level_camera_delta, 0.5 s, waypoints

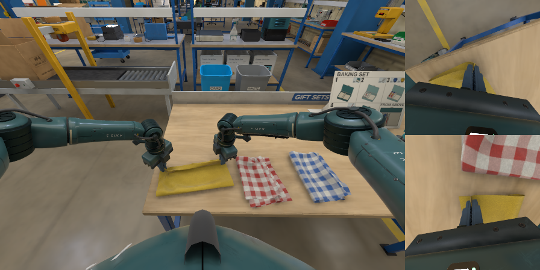R 87 533 406, -1 100 0, 37 1 -93, 2. L -166 534 370, 1 100 -1, 55 0 83, 3. Base. Head 0 43. Camera 556, 0 68 73, 100 0 0

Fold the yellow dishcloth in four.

R500499501500503500513 L501500500500499500513 B500500500 E500500
